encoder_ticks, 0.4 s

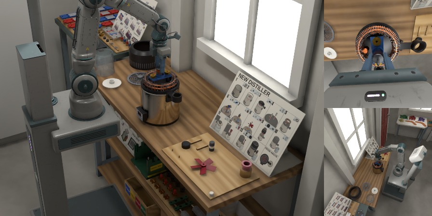R joints 12 4 13 124 -1 52 -3, 424 0 266, 0 0 -100, 7 -100 0, 31. Torso joints 525. Base. Camera -460 -1819 1363, 37 75 -55, 90 -44 0
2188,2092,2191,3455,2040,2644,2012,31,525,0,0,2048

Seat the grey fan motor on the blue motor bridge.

2185,2111,2191,3468,2037,2610,2016,18,525,0,0,2048
